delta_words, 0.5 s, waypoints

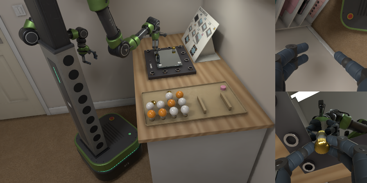R 57 723 1461, -1 100 0, -25 0 -97, 19, tips 0 -19 146, 12 17 146, -12 17 146. L -452 752 1448, 30 92 25, -70 39 -60, 46, tips 0 32 145, 12 -31 147, -12 -30 147. Base. Camera 1594, -7 61 79, 99 12 0

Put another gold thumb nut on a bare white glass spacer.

R right 0 cw 2 open 31t500483499i500516500m500516500 L right 1 tipaway 0 open 1t500501500i500500500m500500500 B500500500
